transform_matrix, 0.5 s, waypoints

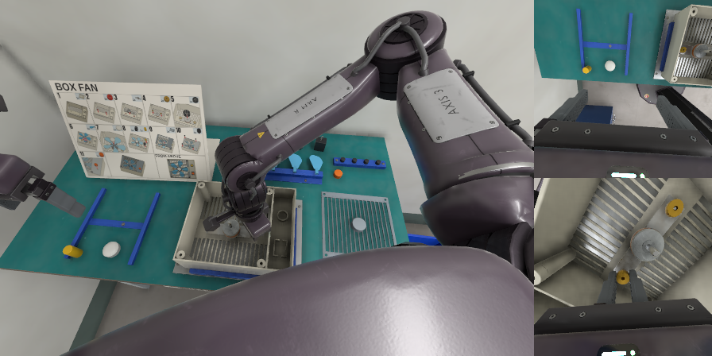R 334 -51 61, 0 0 -100, 96 28 0, 19. L 400 286 298, 0 0 -100, -42 -91 0, 110. Base. Camera 121 -21 650, 50 -17 -85, -32 -95 0
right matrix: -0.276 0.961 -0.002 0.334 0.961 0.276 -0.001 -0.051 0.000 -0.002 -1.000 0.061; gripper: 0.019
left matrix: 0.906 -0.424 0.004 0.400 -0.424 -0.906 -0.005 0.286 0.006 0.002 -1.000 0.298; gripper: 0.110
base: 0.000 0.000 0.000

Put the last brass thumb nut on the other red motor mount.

right matrix: -0.276 0.961 -0.002 0.334 0.961 0.276 -0.001 -0.051 -0.001 -0.002 -1.000 0.059; gripper: 0.008
left matrix: 0.906 -0.424 0.004 0.400 -0.424 -0.906 -0.005 0.287 0.006 0.003 -1.000 0.298
